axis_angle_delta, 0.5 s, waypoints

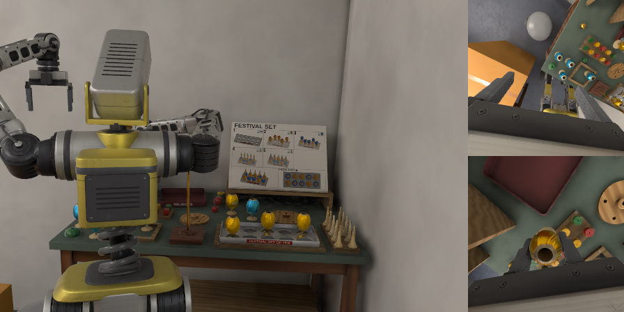R 549 -119 133, 12 -14 -98, -78 -63 -1, 47. L 430 222 423, 0 0 -100, -2 -100 0, 110. Base. Camera -972 -19 547, 94 -27 -20, -27 -96 4

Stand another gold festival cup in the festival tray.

right position: -13.3 -13.7 0.1; rotation: -0.01 0.03 -1.00 11.2; gripper: 4.2
left position: 0.0 0.0 0.0
base: 0.0 0.0 0.0
